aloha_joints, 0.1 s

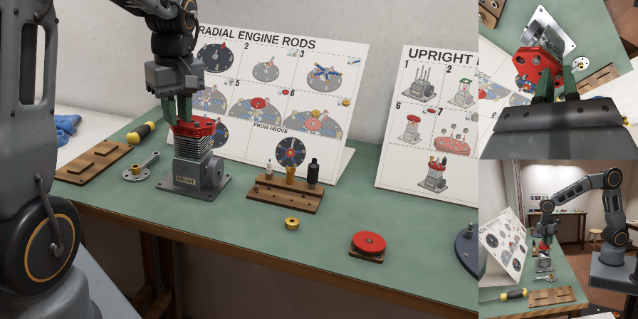R joints -29 9 108 0 63 -53, 412 197 158, 0 0 -100, -99 13 0, 19. Torso joints 462. Base. Camera -5 -469 488, 57 66 -48, 76 -65 2
[-0.511, 0.163, 1.884, -0.001, 1.091, -0.933, 0.20, 0.462, 0.000, 0.000, 0.000]

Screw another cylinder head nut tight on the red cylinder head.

[-0.511, 0.163, 1.884, -0.002, 1.091, -0.933, 0.27, 0.462, 0.000, 0.000, 0.000]
